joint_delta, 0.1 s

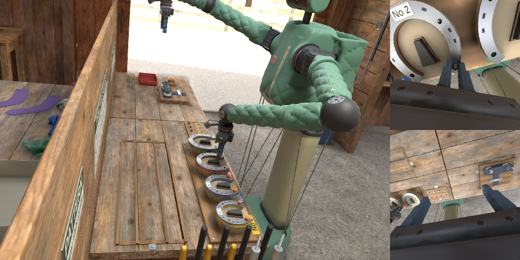R joints 111 51 -95 103 -75 98 -127, 755 -269 1370, 0 0 -100, 0 -100 0, 110. L joints 85 70 -116 132 -114 69 -145, 504 332 933, 0 0 -100, -52 -85 0, 14. Torso joints 826. Base. Camera 977 1530 1664, -24 -86 -44, -97 19 15

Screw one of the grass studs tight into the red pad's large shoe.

L500499501500501500500515 B500500500
